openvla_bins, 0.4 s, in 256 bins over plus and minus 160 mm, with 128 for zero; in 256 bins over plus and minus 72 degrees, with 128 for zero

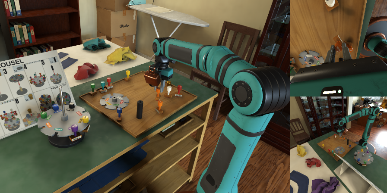R 70 -40 1193, -6 84 53, 84 33 -43, 22. Camera 1523, 7 -85 -53

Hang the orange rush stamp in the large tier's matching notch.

46 126 92 125 159 148 1
